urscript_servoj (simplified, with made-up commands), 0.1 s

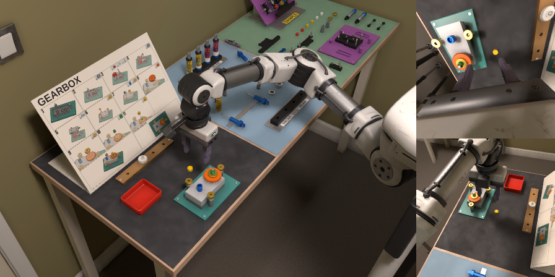R joints 10 101 -78 96 102 -100 -14, 636 325 97, 1 0 -100, 98 21 0, 57. Torso joints 513. Camera -7 815 952, 55 -45 -70, -64 -77 0
servoj([0.1717, 1.7649, -1.3635, 1.6809, 1.7849, -1.7531, -0.2387])
rq_move(122)
set_torso([0.513])

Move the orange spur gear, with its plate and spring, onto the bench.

servoj([0.1875, 1.7801, -1.3407, 1.8003, 1.8291, -1.7470, -0.1279])
